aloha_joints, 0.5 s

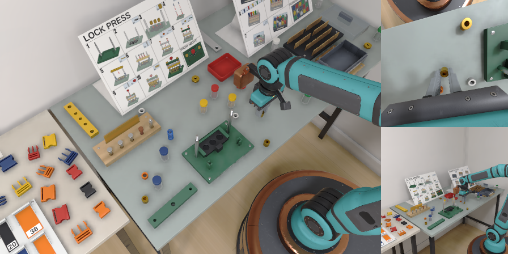R joints 25 -19 132 0 67 -4, 400 -155 37, 0 0 -100, 36 93 0, 18. Camera 304 525 949, 26 -47 -84, -88 -48 0
[0.428, -0.329, 2.309, -0.001, 1.162, -0.063, 0.17]

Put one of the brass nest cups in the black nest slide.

[0.250, -0.266, 2.117, -0.001, 1.292, 0.114, 0.00]
